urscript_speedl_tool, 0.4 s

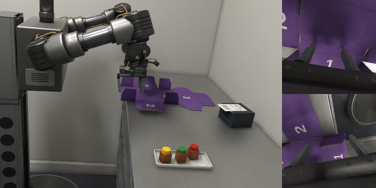R 3 475 1334, 10 99 6, -99 11 -7, 106. L 53 507 1471, 6 100 0, 7 0 -100, 70. Base. Camera 543, 4 35 94, 99 -11 0

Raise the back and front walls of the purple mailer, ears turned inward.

speedl(in_tool([-0.003, 0.003, 0.032, 0.00, 0.00, 0.00]), a=5) # right
rq_move(10) # right
speedl(in_tool([-0.001, -0.002, 0.024, 0.00, 0.00, 0.00]), a=5) # left
rq_move(93) # left
set_base([0.000, 0.000, 0.000])
